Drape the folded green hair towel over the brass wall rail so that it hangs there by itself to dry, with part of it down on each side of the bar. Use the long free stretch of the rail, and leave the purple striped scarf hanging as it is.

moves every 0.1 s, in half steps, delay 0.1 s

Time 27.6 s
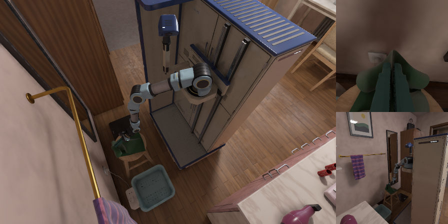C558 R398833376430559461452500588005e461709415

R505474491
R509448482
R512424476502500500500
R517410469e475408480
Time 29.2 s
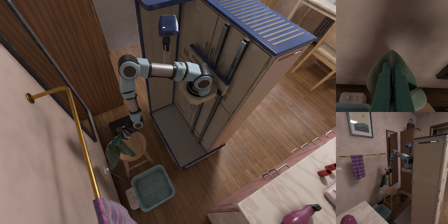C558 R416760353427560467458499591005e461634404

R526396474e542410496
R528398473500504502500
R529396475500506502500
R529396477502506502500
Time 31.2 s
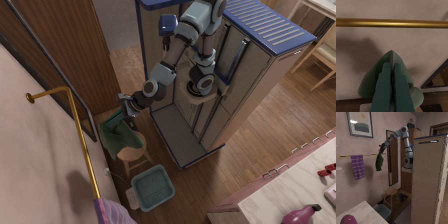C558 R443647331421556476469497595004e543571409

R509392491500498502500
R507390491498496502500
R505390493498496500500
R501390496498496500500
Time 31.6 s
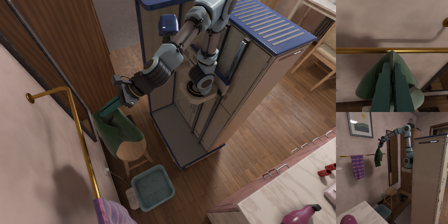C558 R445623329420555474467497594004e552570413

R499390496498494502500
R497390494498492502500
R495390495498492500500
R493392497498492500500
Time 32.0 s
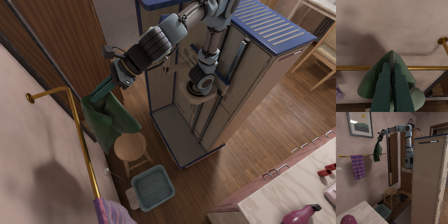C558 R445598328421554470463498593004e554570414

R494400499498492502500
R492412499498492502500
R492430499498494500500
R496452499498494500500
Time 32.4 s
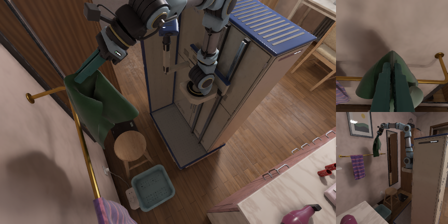C558 R444577328423553465458499591004e550570413

R498476498
hold
hold
hold
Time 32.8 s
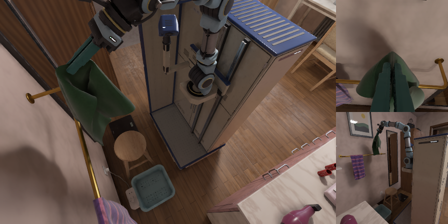C558 R444570327424553463456499590004e548570412

hold
hold
hold
hold
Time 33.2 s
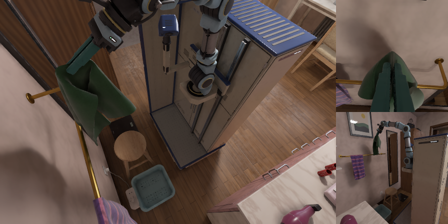C558 R444570327424553463456499590004e548570412

hold
hold
hold
hold
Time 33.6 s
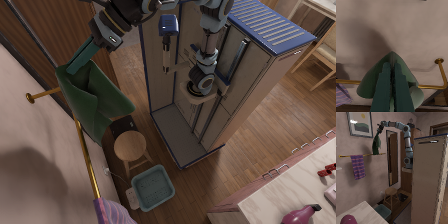C558 R444570327424553463456499590004e548570412

hold
hold
hold
hold
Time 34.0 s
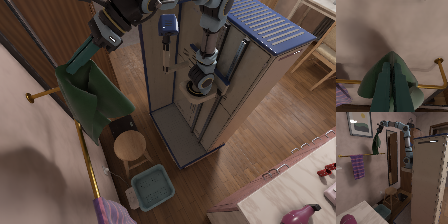C558 R444570327424553463456499590004e548570412

hold
hold
hold
hold
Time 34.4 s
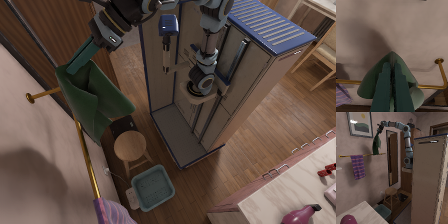C558 R444570327424553463456499590004e548570412

hold
hold
hold
hold
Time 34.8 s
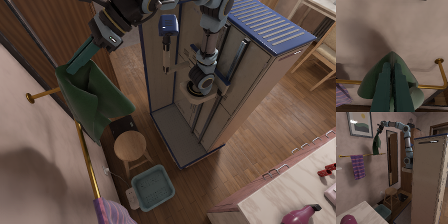C558 R444570327424553463456499590004e548570412

hold
hold
hold
hold
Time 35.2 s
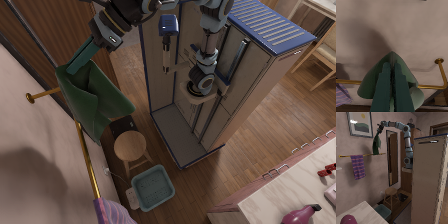C558 R444570327424553463456499590004e548570412

hold
hold
hold
hold
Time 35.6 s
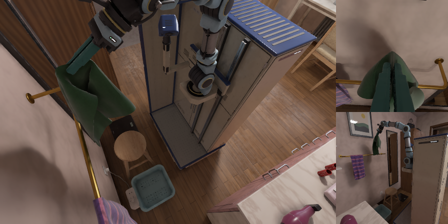C558 R444570327424553463456499590004e548570412

hold
hold
hold
hold
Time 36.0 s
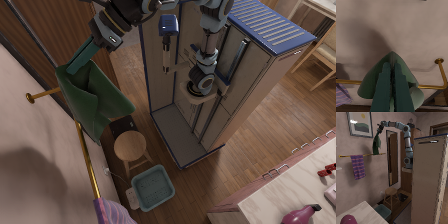C558 R444570327424553463456499590004e548570412

hold
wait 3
R478490491
R458482480498500500500
R445480470498498502500
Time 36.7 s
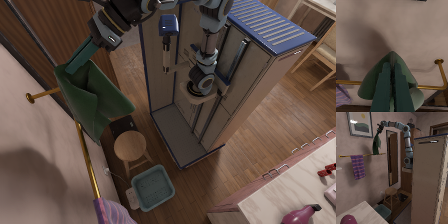C558 R442569327424553463456499590004e546570411

R441474469
R439474469498500502500
R439478469496500503500e423528457
R441486469e429530460
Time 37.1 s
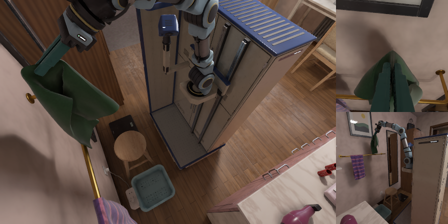C558 R429565320424552462456500590005e531574402

R445502474e446526466
R469528483e482508491
R493548497e515492518
R516552510500500500500e537480533
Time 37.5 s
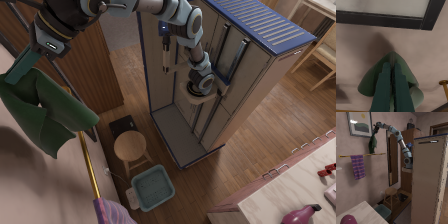C558 R419566314423551462455500590005e520579395

R528552514502500498500
R537546519
R542544522502498498500
R535548519501498496500
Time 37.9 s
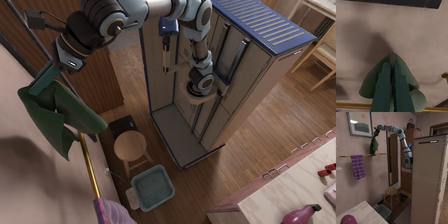C558 R423578316423552462456500590005e529574403

R522558513
R505570503502500498500
R493576497502500498500
R487578494501500496500
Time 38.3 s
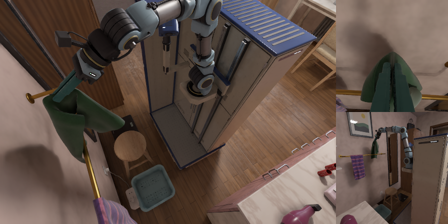C558 R428593319424554463456500590005e536572407

R487576494501498496500
R487576494502498498500
R489574494502500498500
R493572495
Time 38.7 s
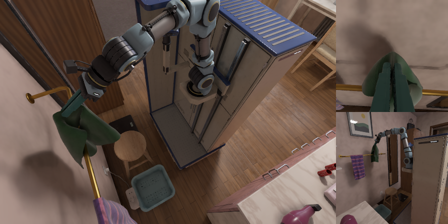C558 R425608317426556463455500590005e534573405

R496570499
R496566501502498498500
R498562498
R500556500
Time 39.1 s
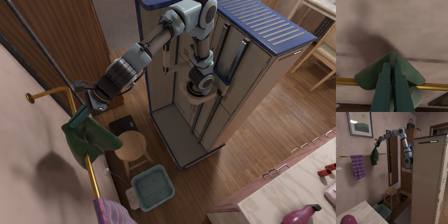C558 R423624317426557464455499590005e531574403

R500550500
R500544502
R502540502
R502522500
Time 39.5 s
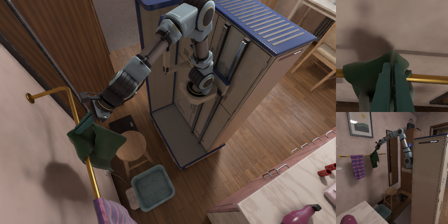C558 R423636316427558464455500589005e530574401

hold
R500498502
hold
hold
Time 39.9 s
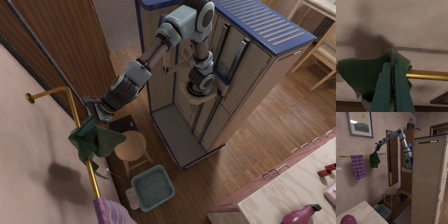C558 R423639316427558464455500589005e529575400

hold
R500498502
hold
hold
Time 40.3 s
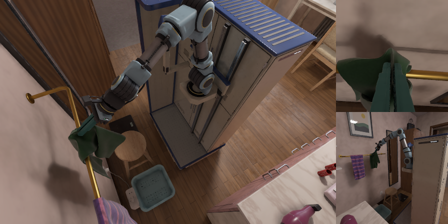C558 R423639317427558464455499589005e529575400

hold
hold
hold
hold
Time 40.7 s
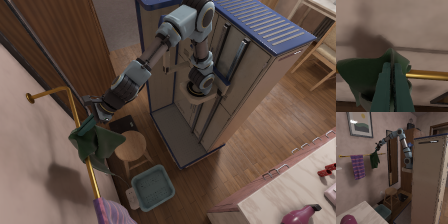C558 R423639317427558464455500589005e530575400

hold
hold
hold
hold
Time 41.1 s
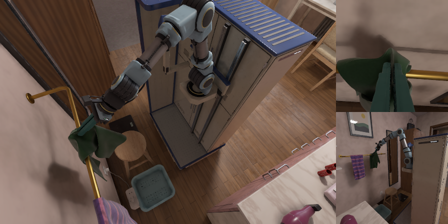C558 R423639317427558464455499589005e530575400

hold
hold
hold
hold
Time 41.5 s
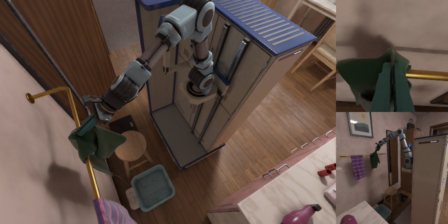C558 R423639317427558464455499589005e530575400

hold
hold
hold
hold
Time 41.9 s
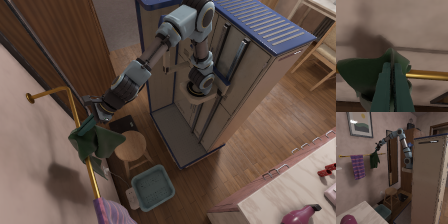C558 R423639317427558464455499589005e530575400

hold
hold
hold
hold
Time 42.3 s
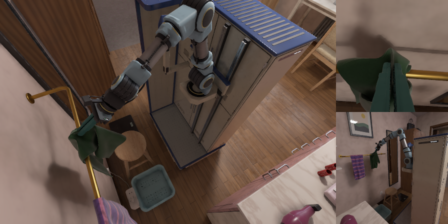C558 R423639317427558464455499589005e530575400

hold
hold
hold
hold
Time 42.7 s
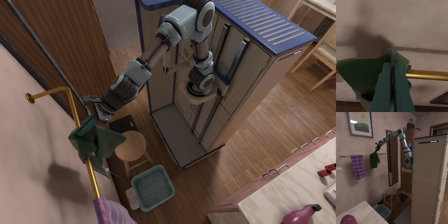C558 R423639317427558464455499589005e530575400

hold
hold
hold
hold
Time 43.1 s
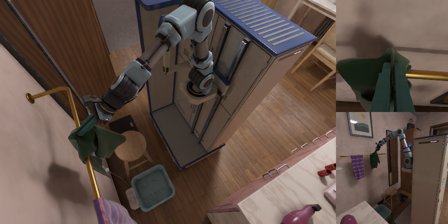C558 R423639317427558464455499589005e530575400

hold
hold
R500498502500500500511
R500498502500500500525
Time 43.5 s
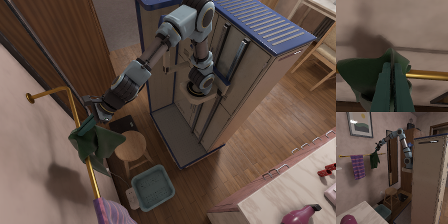C558 R423639317427558464455499589005e530575400

hold
R500500500500500498528
hold
R502494502500500500519
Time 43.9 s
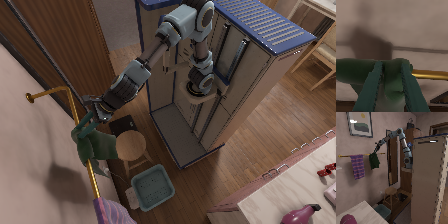C558 R423639317427558464455500590034e529575400

R511474506
R520450511500500500514
R533436517
R544432526500500502510
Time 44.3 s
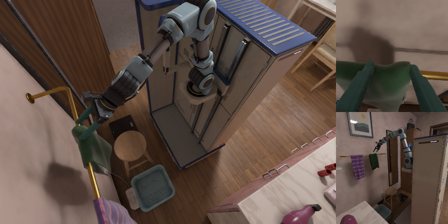C558 R426631318427558464456500590066e534573405

R560436533
R575444539500500500505
R581452542
R577460543500500500503
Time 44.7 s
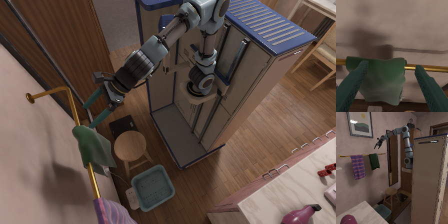C558 R440618326426557464455500590077e551570414

R562470535
R544480524
R522490511502500498500
hold
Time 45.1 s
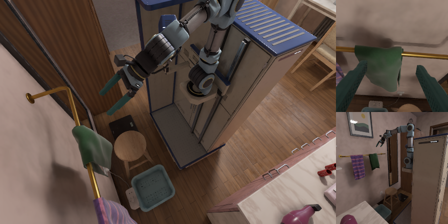C558 R452613332426557463455500589080e561570420

hold
hold
R500498502
hold
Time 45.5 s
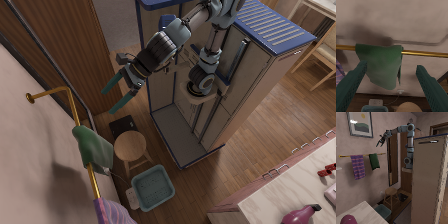C558 R453613333427558464455500589080e561570420

hold
hold
hold
hold
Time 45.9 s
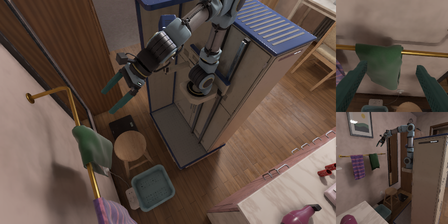C558 R453613333427558464455500589080e561570420

hold
hold
hold
hold
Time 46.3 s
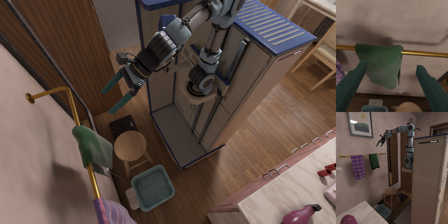C558 R453613333427558464455500589080e561570420

hold
hold
hold
hold
